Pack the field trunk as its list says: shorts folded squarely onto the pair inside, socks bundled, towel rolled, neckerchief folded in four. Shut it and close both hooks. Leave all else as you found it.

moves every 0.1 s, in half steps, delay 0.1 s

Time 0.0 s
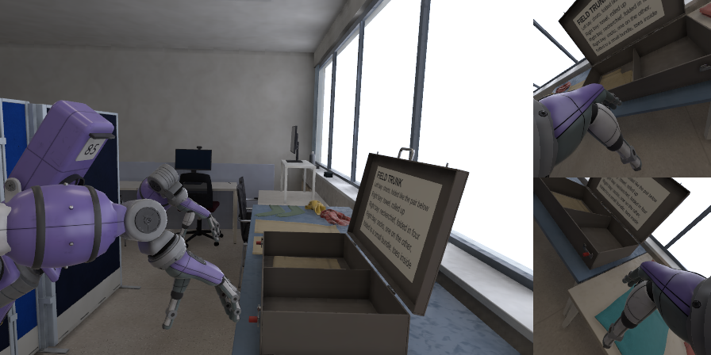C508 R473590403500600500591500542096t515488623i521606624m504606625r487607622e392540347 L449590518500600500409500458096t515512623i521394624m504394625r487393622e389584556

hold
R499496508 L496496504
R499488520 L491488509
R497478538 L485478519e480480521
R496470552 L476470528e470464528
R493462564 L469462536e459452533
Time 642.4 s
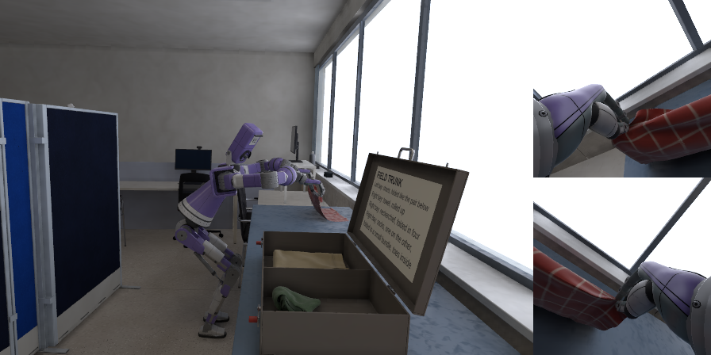C508 R585601795540592500592460501000t516542622i521555625m504554624r487551622e506569728 L579592874544589509412545483000t515457623i522446626m504447625r487452622e493569928

R460538497501498518500 L460538499497502516500
R460538497501498518500 L458538497497502516500
R460538497499498518500 L456540497497502518500
R462534497499498518500 L458538497497502518500
R464534497499498518500e493502489 L458538497497504518500
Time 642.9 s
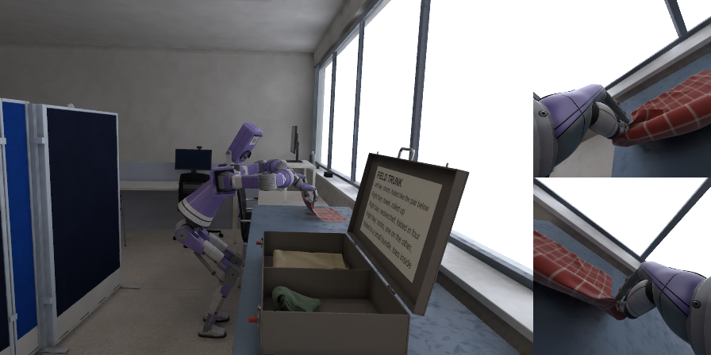C508 R574611794525597500597475503000t516542622i521555625m504554624r487551622e503571725 L568603873531595505406531484000t515457623i522446626m504447625r487452622e490570931

R466534496499498516500e494500494 L460538497497504516500
R466534498499498514500e493504489 L460540497499504514500
R466536498499498514500e495510492 L460540497499504512500
R466536498499498514500e495510492 L458540497499504514500
R468534498499498514500e495510492 L460540497497504514500
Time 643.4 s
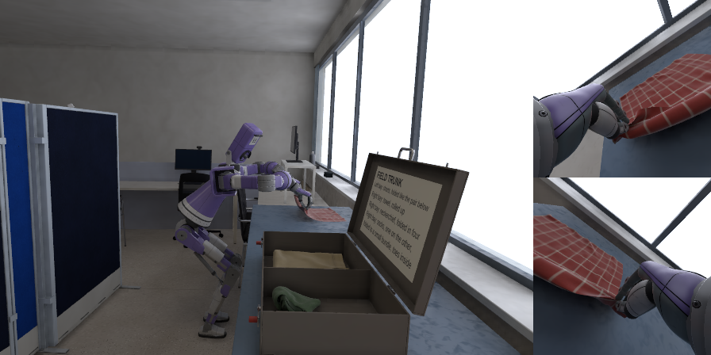C508 R564620793511599500599489505000t516542622i521555625m504554624r487551622e502572723 L556613872518598503403518487000t515457623i522446626m504447625r487452622e486573934

R470532498499498514500e496508496 L460542499497504516500
R474530498499498514500e498506498 L460542497499504518500
R476528498499498514500 L462542497499504518500m500504498
R478526496499498510500 L462542497499504516500
R480520499499500508500 L466536498499504514500
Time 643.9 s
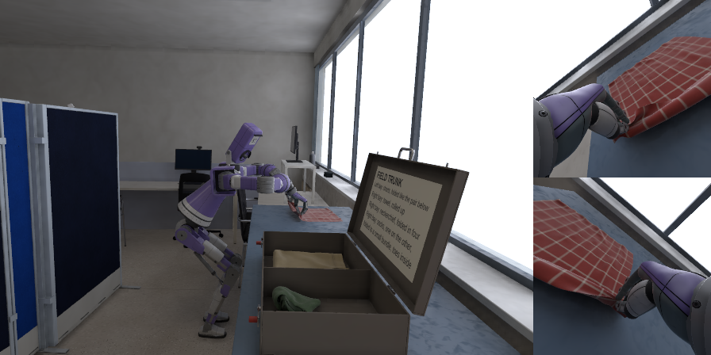C508 R556629793499600499600501507000t516542622i521555625m504554624r487551622e501575722 L545624871504600500401504490000t516457623i522446626m504447625r487452622e483576936

R486514499500500506500 L472532498499504514500
R490510499500500506500 L480524499499502512500
R494508500 L488516499499502508500
R496504500 L492508499
hold
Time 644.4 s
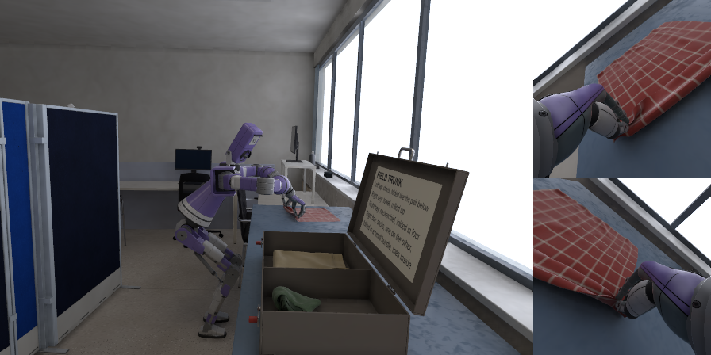C508 R552633792493600499600507507000t516542622i521555625m504554624r487551622e501576721 L538632871493600500400493493000t516457623i522445626m504447625r487452622e482578937

R500500500
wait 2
R498504500 L500504500
R496510500 L496508500m500503499
R494510500t500504499i499496499m500500499r500502500 L494510500t501494497i499505497m500500499r500497500
R496506500t500497501i500501500m500503501r500506500 L496506500t500501500i499502499m500499500r500494500
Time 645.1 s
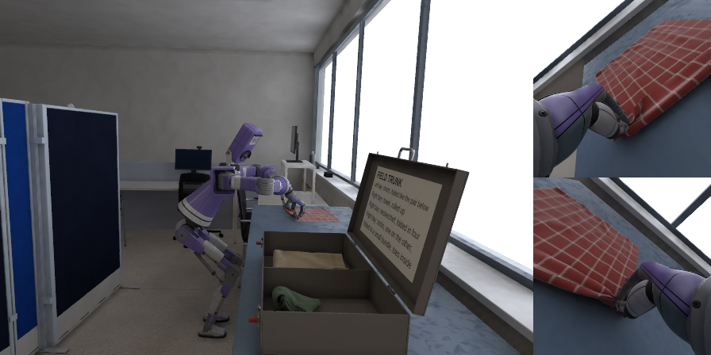C508 R552634792493600499600507507000t516542622i521555625m504554624r487551622e501577721 L537633871492600500401492493000t516457623i522445626m504447625r487452622e482578937

R496500500t500488502i500508500m500510501r500511500 L498502500t500511501i499493499m500492500r500486501
R498496500t500492502i500504500m500505501r500507500 L498496500t500508502i500498500m500496501r500493500
R500490500t500489501i500508500m500508500r500509500 L498490500t500512501i500492500m500492500r500491500e500488500
R500484500t500496500i500502500m500502500r500503500 L498484500t500504500i500497500m500498500r500498499
R500480500t500492500i500507500m500507500r500508500 L500480500t500508500i500493500m500493500r500493500
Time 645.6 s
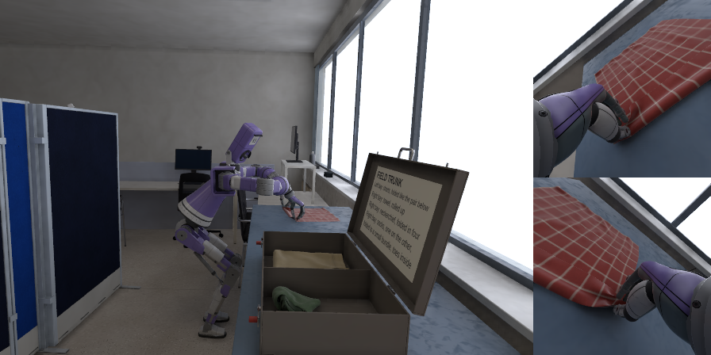C508 R551634792493600499600507507014t515533624i521561625m504562625r487561622e500577721 L537633871493600500401493493010t515466624i521441625m504441625r487440622e482578937

R500478500t500498500i500502500m500502500r500502500 L500478500t500502500i500498500m500498500r500498500
R502478500t500493500i500507500m500506500r500507500e498484498 L504478502500498498500t500506500i500494500m500493500r500493500
R506474502500500498500t500490500i500510500m500510500r500510500e498480498 L510476505500498496500t500510500i500490500m500490500r500490500
R510468505502498494500t500485500i500515500m500515500r500515500 L516468507500498494500t500515500i500485500m500485500r500486500
R516460505503498492500 L520462507501500492500t500514500i500486500m500487500r500488500
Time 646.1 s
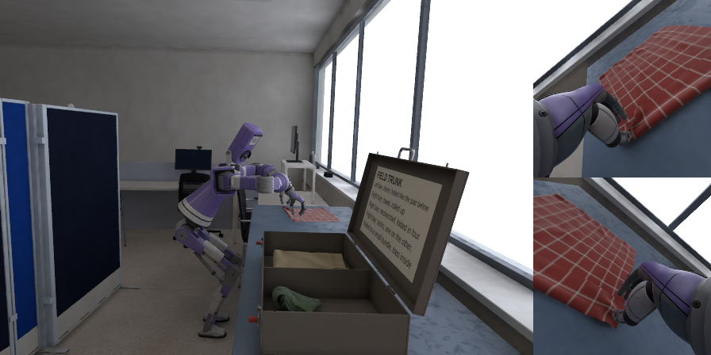C508 R551628792494600499600506507032t515523624i521570625m504570625r487571622e500573721 L537627871494600500400494492028t515474624i521432625m504432625r487431622e481575937

R526460506501498492500 L531460510501498492500i500492500r500491500
R535466509501498492500 L543466515501498492500m500496500
R543484509500498494500 L551486518500498494500r500498500
R547498509500498496500 L557500518500498496500
R549508510500498498500 L559508518500498496500
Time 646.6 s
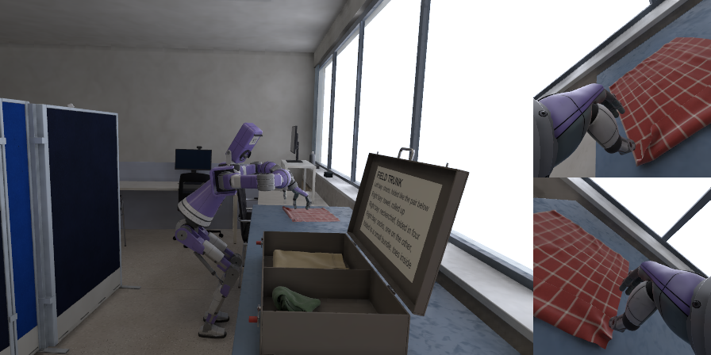C508 R559619794500600500600500509055t515512624i521581625m504582625r487582622e502571723 L547619874501600500400501491055t515488624i521419625m504418625r487418622e482573937

R549510510500496496500 L559510516500498496500
R547510509e517502521 L559510518500498496500
R547510509500498496500e516500523 L557510516500498496500e521500485
R543508509 L551510516500498496500e519498485
R535508509 L545508513500498496500
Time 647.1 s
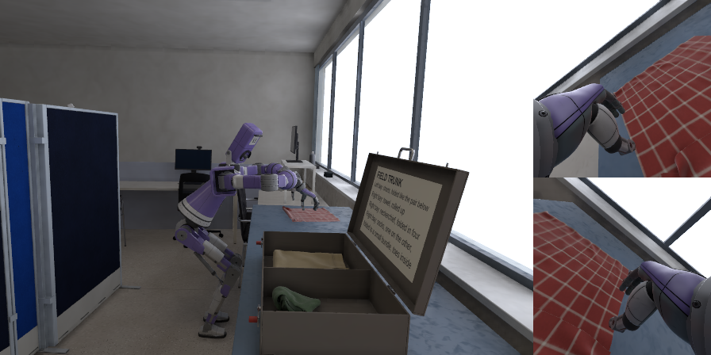C508 R572621797502600500599498511055t515512624i521581625m504582625r487582622e506572729 L563621879503600500401503489055t515489624i521419625m504418625r487418622e487575934

R526506506502500498500 L531508510
R518504503502498496500 L522504508
hold
R502500500
L500500500
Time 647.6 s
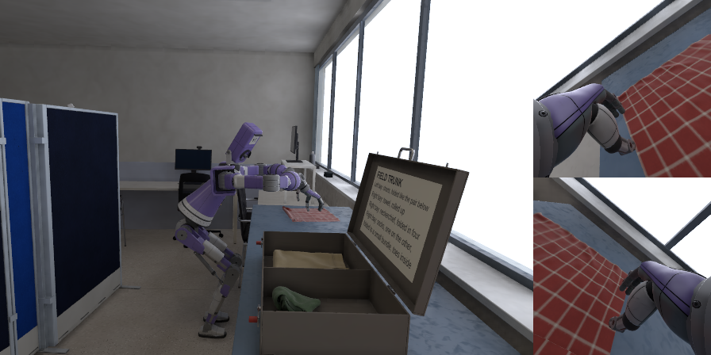C508 R579623798504600501599496512055t515512624i521581625m504582625r487582622e509573732 L570623881504600500401504488055t515489624i521419625m504418625r487418622e490575932

hold
R500502500t500504500i500497500m500497500r500497500 Lt500497500i500503500m500503500r500503500
R500508500i500498500m500499500r500496500 L498506500i500502500m500501500r500504500
R500514498t500508499i500496500m500498500 L498514500t500492500i500504500m500502500
R500522498t500501500i500500501 L496522500500498500500t500499500i500501500
R500528496498500500500t500505500i500497500m500497500 L496528498t500494500i500504500m500502500
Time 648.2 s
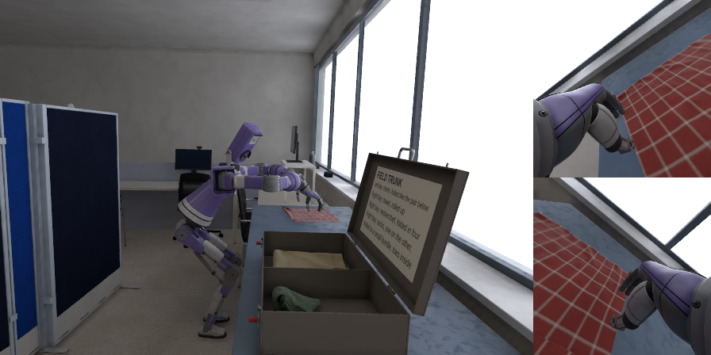C508 R579624798504600501599495512049t515516624i521579625m504580625r487579622e508574732 L570624881504600500401504488050t515485624i521421625m504420625r487421622e489576932

R500534496t500498500i500499500m500498500 L494534498t500501500i500501500m500502500
R500536496t500498500i500499500 L494538500500500498500
R500534496 L494534500i500499500
R500528496 L494528500i500499500
R500522496 L496522500
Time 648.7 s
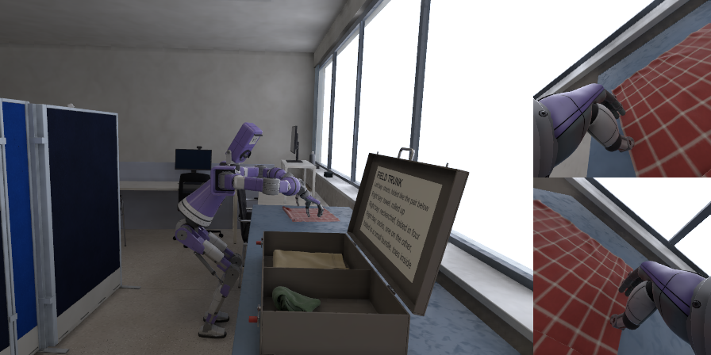C508 R579633797504600500599496512047t515516624i521578625m504578625r487579622e508578732 L569633881505600500401505487046t515484624i521423625m504422625r487421622e489579932

R500514498 L498514500
R500508500 L500508500
hold
R500500500
hold
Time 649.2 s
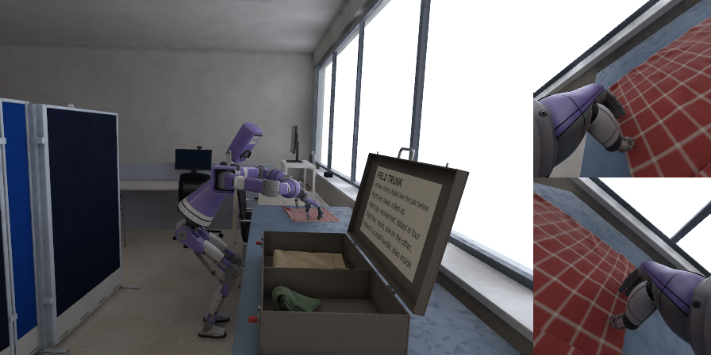C508 R579636797504600500599496512047t515516624i521578626m504578625r487579622e508580732 L568636881505600500401505487047t515484624i521422625m504422625r487421622e489581932

hold
R500502500 L500502500
R502506500 L500506500
R502508500 L500508500500498500500
R500508500 L500508500
R500508500 L500510500
R500510500
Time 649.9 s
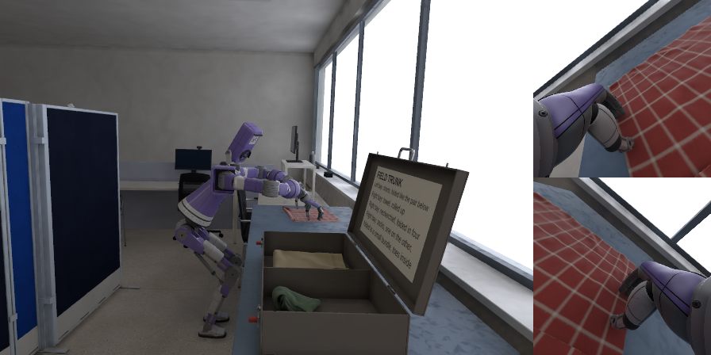C508 R579637797505600501599495512047t515516624i521578626m504578625r487579622e508581732 L568637881505600500401505486047t514484624i521422625m504422625r487421622e489581932

hold
Rt500500501
hold
Lt502501500
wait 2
R500508500
hold
Lt502500501
hold
Rt501499500
R500510500500500502500 L500510500500500502500t503501501
R500510500500500504500 L500510500500500506500
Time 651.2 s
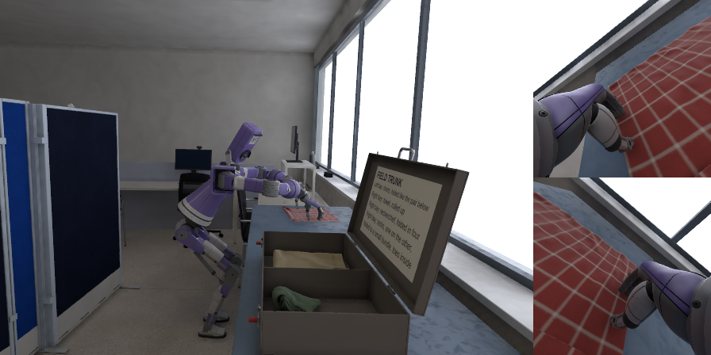C508 R579637797504600501599496512047t515516625i521578626m504578625r487579622e509581732 L568637881505600500401505487047t514484624i521422625m504422625r487421622e489581932

Rt501499500
R500508500 L500508500
L500508500
Lt503502500
hold
Rt501498500
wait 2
R500508500498500502500 Lt503501500
R500508500498500504500 L500508500500500504500
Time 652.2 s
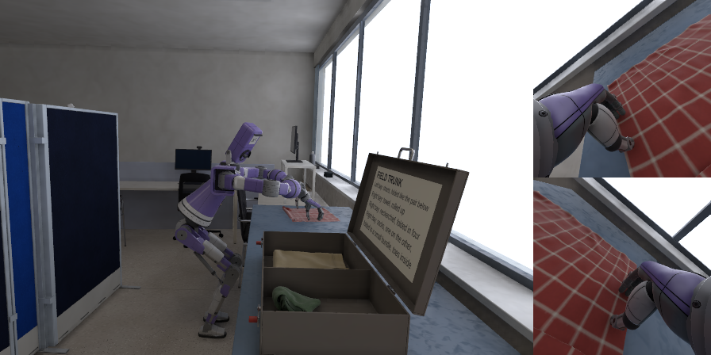C508 R579637797502600500599498512047t515516624i521578626m504578625r487579622e509581733 L569637881502600500401502487047t515484625i521422625m504422625r487421622e490581931

R500508500500500504500 L500510500
hold
hold
R500508500
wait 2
Rr500498500 Lt501501500r500502500
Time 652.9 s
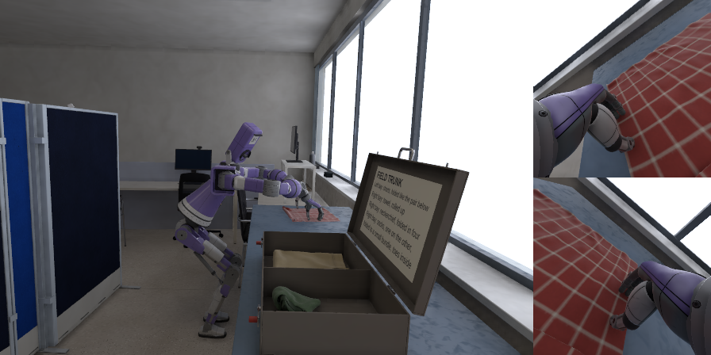C508 R579637797500600500599500512047t515515624i521577625m504578625r487579622e509581733 L569637881501600500401501487047t516484624i521423625m504422625r487421622e490581931

R498510500t500506500i500497500m500499500r500494500 Lt500495500i500503500m500501500r500506500
Rt501511499i500494499m500497500 Lt500489499i500506500m500503500
Rt501515498i500492499m500496499 L500510500t501485498i500508499m500504499
Rt501515497i500492498m500495499r500497500 Lt501485497i500508498m500505499r500503500
R500508498t500508499i500495500m500496500r500496500 Lt500492499i500506499m500504500r500504500
Rt500501500r500496500 Lt500499500i500503500m500503500r500504500
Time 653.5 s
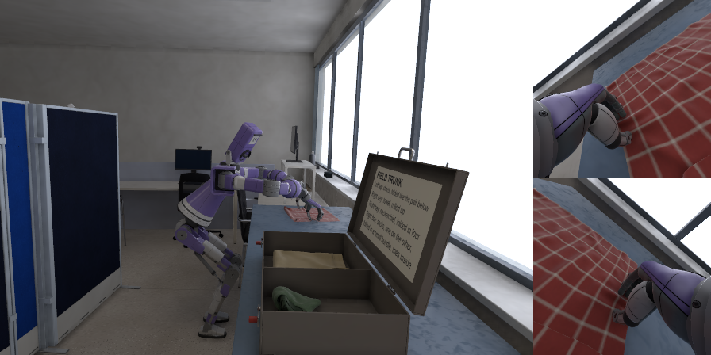C508 R579638797500600500599500512028t516528622i521570624m504574624r487572622e509581733 L569637881501600500401501487028t516471623i521430624m504426624r487428622e490581931

Rt500496501i500501501r500499500 L498508502t500504501i500500501m500501501r500501500
R500510500t499492502i500504501m500501501r500503500 L498510502t499508502i500496501m500499501r500497500
Rt499490502i500506501m500502501r500505500 Lt499510502i500494501m500497501r500495500
Rt499491502i500506501m500503501 Lt499510502i500494501
Rt500490502i500505501 Lt499511502i500495501
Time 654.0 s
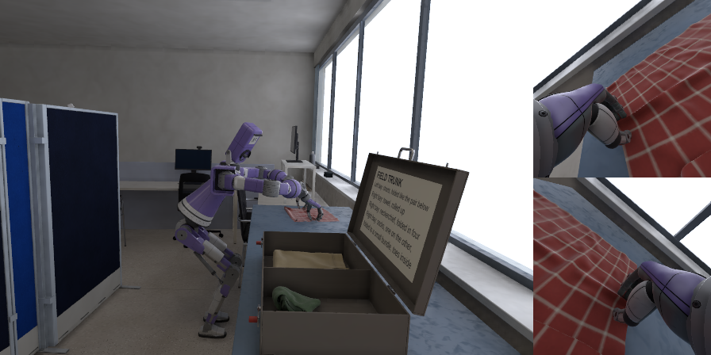C508 R579638797501600500599499512029t515527623i521570625m504572625r487572622e509581733 L569637881502600500401502487028t515472623i521430625m504428625r487428622e490581931

R498510498t500491501i500504500r500501500 Lt500511501i500496501m500498501
Rt500491501m500502500 Lt500511501
R498510500i500501500m500500501r500499500 Li500499500m500500501r500501500
Ri500498500m500499500 L498510500
Rt500504500r500495500 Lt500502500i500501500r500502500
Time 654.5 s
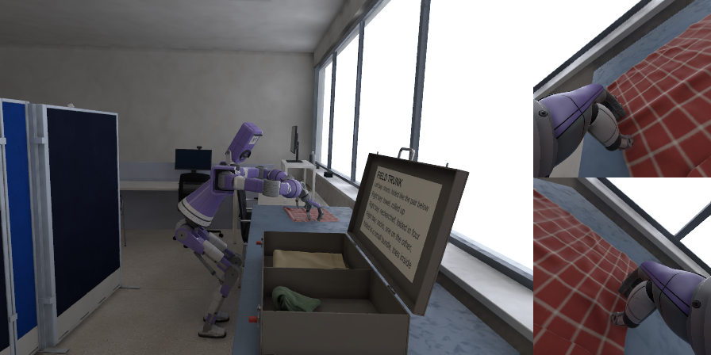C508 R579637797500600500599500512040t515520624i521576625m504575625r487574622e509581733 L569637881501600500401501487040t515481624i521426626m504426625r487426622e490581931

Rt501513498i500494499m500497499 Lt501493499i500505499m500502499r500505500
R498508498t502520496i500491498m500495499 Lt501486498i500508499m500503499
R500508498t502516497r500498500 L500510502t502481497i500510498m500505499
Rt500506499m500497500r500497500 Lt502481496i500509498m500505499r500502500
R500508500t499487503i500505502m500502502r500503500 Lt501489497i500507498m500505499r500504500
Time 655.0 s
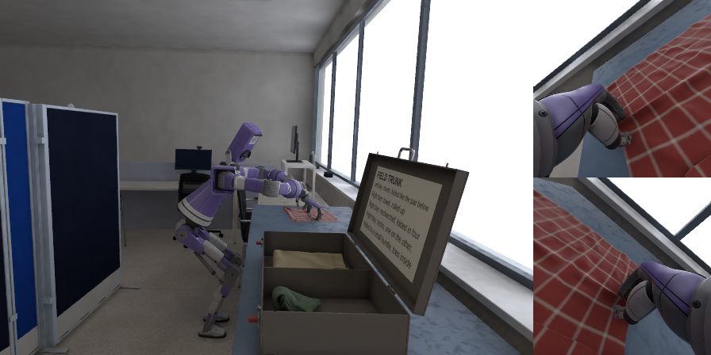C508 R579638796500600500599500512018t516535622i521566624m504569624r487569622e509581733 L569637881501600500401501487025t515471623i521433624m504429624r487431622e490581931

R500500500i500506502m500503502 L500500500500500500500t500498500i500503500m500503500r500505500
Rt499488502m500504502 Lm500502501
Rt499492501i500503500m500503501 Lt499501501i500501501m500502501r500503500
Rm500503501 Lt500499500i500502500m500503500r500503500
Rt500495501 Lt500498500i500503500m500503500r500503500
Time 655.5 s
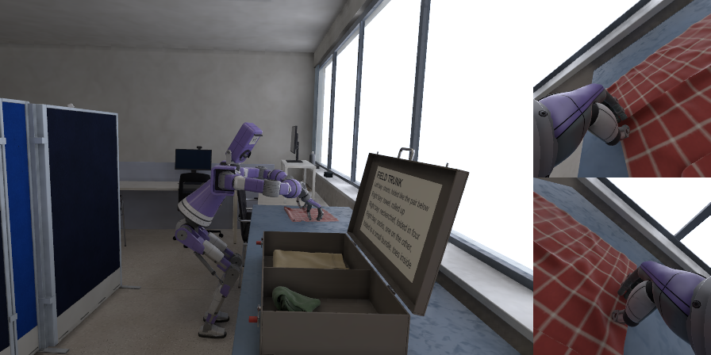C508 R579637797500600500599500512032t515524624i521571625m504571625r487572622e509581733 L569638881501600500401501487010t516462621i521439624m504435624r487437622e490581931

Rt500496500 Lt499510503i500495502m500498501r500501500
Rt500497500i500499500 Lt499516503i500488502m500492501r500490500
Lm500491501r500490500
Lt500509501i500490501r500491500
Rt501500500m500502500 Lt500506500i500493500m500498500
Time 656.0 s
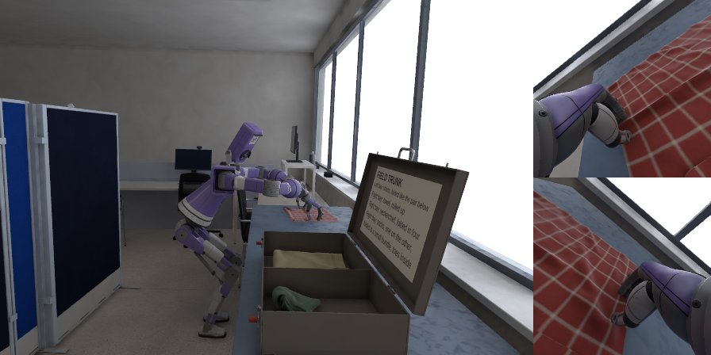C508 R579637797500600500599500512037t515520624i521571625m504572626r487572622e509581733 L569637881501600500401501487027t515474624i521432625m504430625r487432622e490581931

hold
Rt500501500 Lt500504500
Li500499500
Rt500502500m499501500
Lt500502501i500501500m500501500
Rt501502500 Li500502500
hold
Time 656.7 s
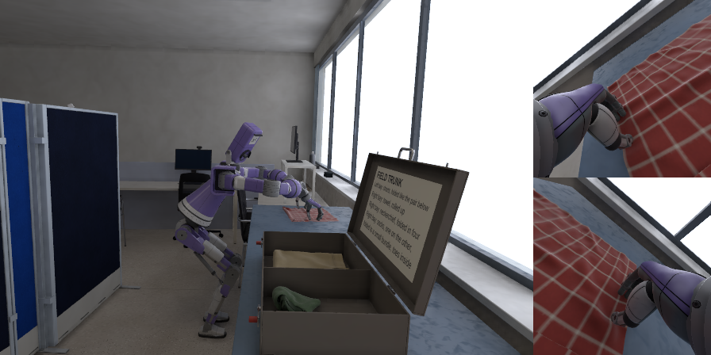C508 R579637797500600500599500512035t515521624i521571625m503573625r487572622e509581733 L569637881501600500401501487036t515479624i521426625m504429625r487428622e490581931

Rm501500500 Lt500501501i500502500
Rm501499500
Li500501500
Rt500501500 Lt500501500
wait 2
Rt501502500
Rt501499500i500503500m500502500r500502500 Lt500503500i500498500m500498500r500498500
R498504500500500502500 L498504500500500502500
R496504500500500504500t500496500i500504500m500504500r500504500 L496504500500500506500t500505499i500497500m500496500r500497500
R496502500500500506500t500495500i500503500m500504500 L496504500500500506500t500506500
R496502500500500506500t500495500i500504500m500504500r500503500 L496504500500500506500i500497500m500496500r500497500
